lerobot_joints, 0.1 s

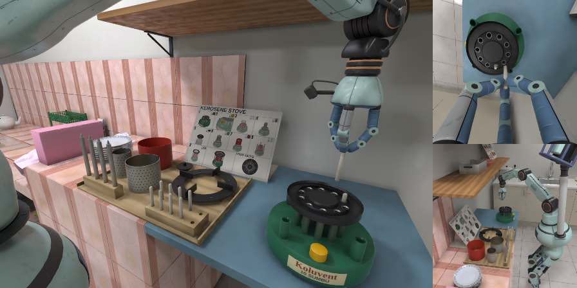R joints 41 44 64 5 67 -26, 471 -413 261, 0 0 -100, 96 -29 0, 4, tips 0 -9 146, 9 5 145, -9 5 146. Torso joints 288. Base. Camera -50 -365 406, 83 45 -32, 48 -88 1
{"j1.pos": 41.1, "j2.pos": 44.1, "j3.pos": 63.7, "j4.pos": 5.3, "j5.pos": 66.7, "j6.pos": -26.1, "grip.pos": 3, "thumb_x.pos": 0.0, "thumb_y.pos": -8.5, "thumb_z.pos": 145.8, "index_x.pos": 9.4, "index_y.pos": 5.3, "index_z.pos": 145.4, "middle_x.pos": -9.1, "middle_y.pos": 5.1, "middle_z.pos": 145.7, "t1.pos": 287.8, "forward.pos": 0.0, "left.pos": 0.0, "turn_left.pos": 0.0}

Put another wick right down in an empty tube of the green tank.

{"j1.pos": 41.1, "j2.pos": 44.2, "j3.pos": 64.4, "j4.pos": 5.3, "j5.pos": 66.0, "j6.pos": -26.2, "grip.pos": 0, "thumb_x.pos": 0.0, "thumb_y.pos": -1.4, "thumb_z.pos": 142.0, "index_x.pos": 0.2, "index_y.pos": 0.2, "index_z.pos": 139.8, "middle_x.pos": 0.5, "middle_y.pos": -0.2, "middle_z.pos": 140.1, "t1.pos": 287.8, "forward.pos": -0.1, "left.pos": 0.2, "turn_left.pos": 0.0}
